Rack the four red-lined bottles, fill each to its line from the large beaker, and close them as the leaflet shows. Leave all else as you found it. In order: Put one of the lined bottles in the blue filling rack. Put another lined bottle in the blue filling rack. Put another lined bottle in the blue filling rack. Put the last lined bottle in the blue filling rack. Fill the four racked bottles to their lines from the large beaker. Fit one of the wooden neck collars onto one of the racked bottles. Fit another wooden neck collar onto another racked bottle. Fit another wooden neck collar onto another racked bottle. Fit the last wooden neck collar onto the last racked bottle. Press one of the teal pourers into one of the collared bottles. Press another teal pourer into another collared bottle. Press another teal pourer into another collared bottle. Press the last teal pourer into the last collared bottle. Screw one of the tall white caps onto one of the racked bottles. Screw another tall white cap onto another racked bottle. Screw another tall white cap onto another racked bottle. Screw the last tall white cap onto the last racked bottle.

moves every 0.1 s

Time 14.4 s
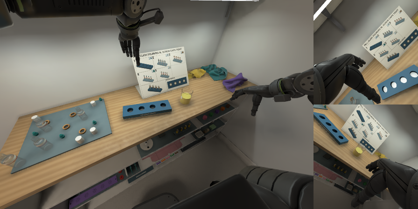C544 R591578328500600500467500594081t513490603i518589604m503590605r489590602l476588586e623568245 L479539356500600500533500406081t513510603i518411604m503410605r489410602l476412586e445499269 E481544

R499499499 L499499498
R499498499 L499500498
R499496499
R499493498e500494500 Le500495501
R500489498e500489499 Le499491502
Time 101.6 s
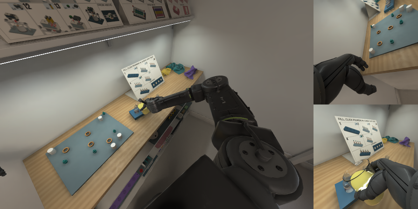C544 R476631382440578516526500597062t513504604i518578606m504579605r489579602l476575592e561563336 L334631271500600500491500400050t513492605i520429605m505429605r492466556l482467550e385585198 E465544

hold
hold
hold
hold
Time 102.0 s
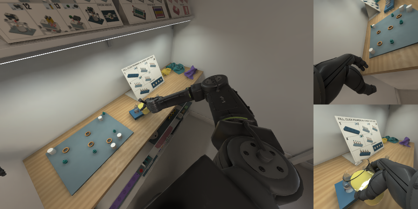C544 R476631382440579516526500597062t513504604i518578606m504579605r489579602l476575592e561562336 L334631271500600500491500400050t513492605i520429605m505429605r492466556l482467550e385585198 E465544

hold
hold
R501498499499500495500
R501497499497500490500
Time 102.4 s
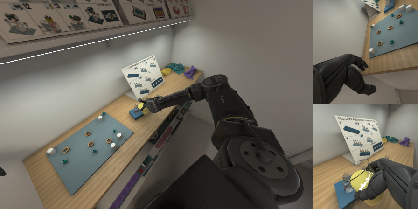C544 R476631382442580516526500597062t513504604i518578606m504579605r489579602l476575592e561562336 L334631271500600500491500400050t513492605i520429605m505429605r492466556l482467550e385585198 E465544

R500496499497500486500
R500496498496500485500
R500496498496500484500
R500496498496500485500
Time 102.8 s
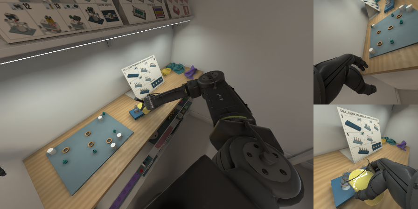C544 R477631381455588512526500597062t513504605i518578606m504579605r489579602l476575592e557559337 L334631271500600500491500400050t513492605i520429605m505429605r492466556l482467550e385585198 E465544

R500496498497500486500
R499495499497500489500
R500495499498500492500
R500496499498500494500
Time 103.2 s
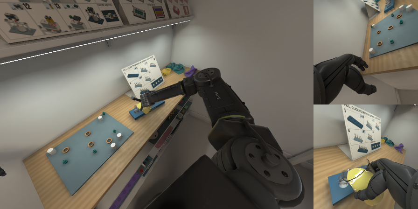C544 R477630381466593510526500597062t513504605i518578606m504579605r489579602l476575592e552556338 L334631271500600500491500400050t513492605i520429605m505429605r492466556l482467550e385585198 E465544

R500496500499500495500
R500496499499500496500
hold
hold
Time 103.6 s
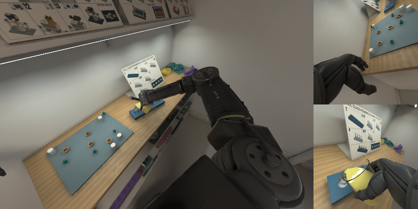C544 R476630381469595509526500597062t513504605i518578606m504579605r489579602l476575592e551555338 L334631271500600500491500400050t513492605i520429605m505429605r492466556l482467550e385585198 E465544

R501498499500500499500
hold
R501498500500500499500
hold
